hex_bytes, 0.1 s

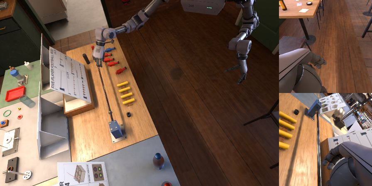R -390 843 886, -21 98 4, -21 0 -98, 48, tips 15 15 124, 23 78 125, 5 78 125, -11 40 66, -27 38 59. L 570 958 750, -50 86 -8, -65 -31 70, 96, tips 15 12 123, 26 -105 124, 5 -106 125, -16 -106 122, -40 -102 103. Base. Camera 1873, -9 82 56, 99 11 0

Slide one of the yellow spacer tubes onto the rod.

8448258037F27E57E684380081D8008027EC8008007EC800800800800800800800800800800800800800000800800800800800800800800800800800800800800800800800800
